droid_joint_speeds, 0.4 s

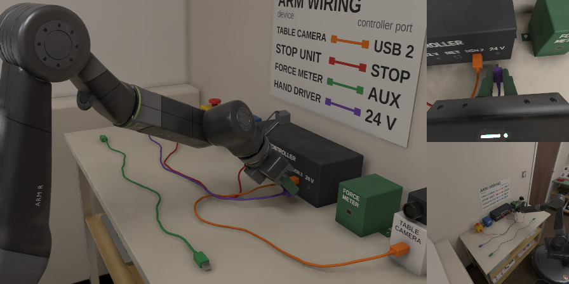R joints 22 26 90 -26 26 37, 581 -319 52, 52 -42 -74, -63 -78 0, 17. Torso joints 185. Base. Camera -271 -520 473, 86 38 -35, 41 -91 0

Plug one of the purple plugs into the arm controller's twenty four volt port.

[0.02, 0.04, -0.12, 0.13, 0.07, -0.14, 1.00, 0.000, 0.000, 0.000, 0.000]
